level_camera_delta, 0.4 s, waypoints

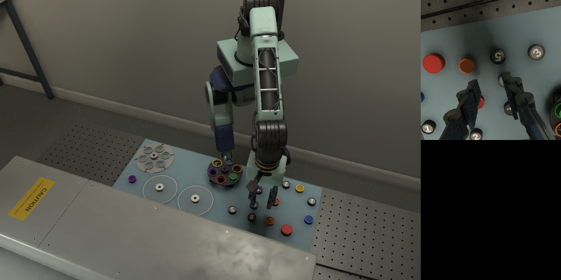R 128 877 573, 1 100 0, -96 0 27, 35. Camera 941, -2 73 68, 100 2 0

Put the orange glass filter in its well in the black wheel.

R525518464499510501500
